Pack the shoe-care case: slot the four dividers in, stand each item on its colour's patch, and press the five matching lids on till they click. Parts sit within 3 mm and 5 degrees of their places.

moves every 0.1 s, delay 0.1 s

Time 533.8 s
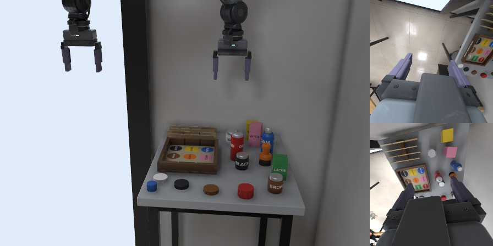C520 R540574554500600500600500491094e542446507 L417566546500600500600500491094e370440560

hold
B501495500
B502482500
B504467500
B505459500
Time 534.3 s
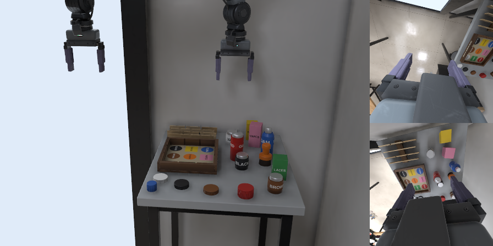C520 R547575554500600500600500491094e549446507 L424566546500600500600500491094e377440560

B504462500
B503474500
hold
hold
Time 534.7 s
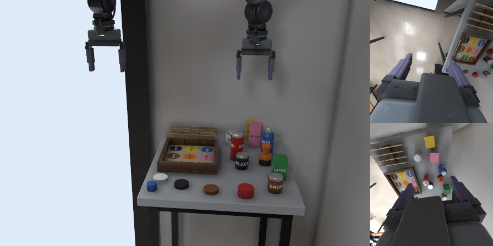C520 R561574555500600500600500491094e562446507 L438566547500600500600500491094e389440560

hold
hold
hold
hold
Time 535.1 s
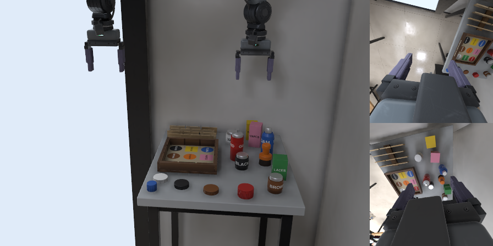C520 R559574555500600500600500491094e561446507 L436566547500600500600500491094e388440560

hold
hold
R500503500 L500503500
R500508500e500508500 L500508500e500508500
R500511500e500512499 L500511500e499511500
